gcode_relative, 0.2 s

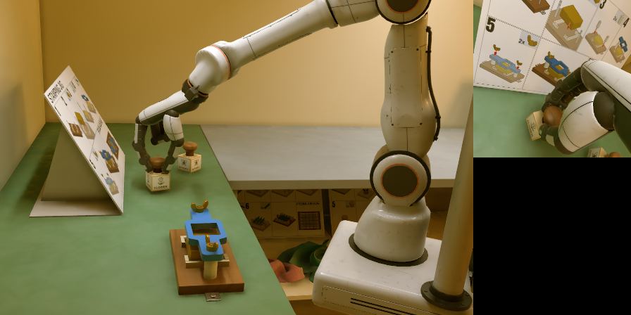R 619 46 70, 0 0 -100, 100 6 0, 20, tips 22 45 175, 34 84 177, 9 88 177, -14 58 82, -30 58 75. Base. Camera 39 1063 467, 33 -89 -30, -93 -37 7

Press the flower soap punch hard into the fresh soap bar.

G91 G1 X-7.0 Y8.1 Z16.4 A-0.1 B-0.3 C-0.5 S4.7
M100 (ring) -0.9 0.5 -0.8
M100 (little) -0.5 0.5 -1.5
